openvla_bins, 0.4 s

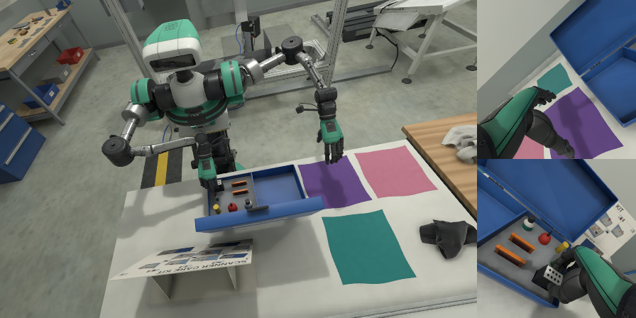R -105 107 995, 13 61 78, 11 77 -63, 26, tips 15 28 124, 21 68 125, 5 69 125, -13 64 122, -28 65 109. L 351 -35 899, 15 61 78, -12 -77 63, 96, tips 15 12 123, 21 -106 124, 4 -106 125, -13 -107 122, -28 -104 102. Base. Camera 1781, -14 -61 -78

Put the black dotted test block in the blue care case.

129 132 132 128 128 128 29 128 128 128 128 128 128 128 128 128 128 128 128 128 128 128 128 128 128 128 128 128 255 128 128 128 128 128 128 128 128 128 128 128 128 128 128 128 128 128 128
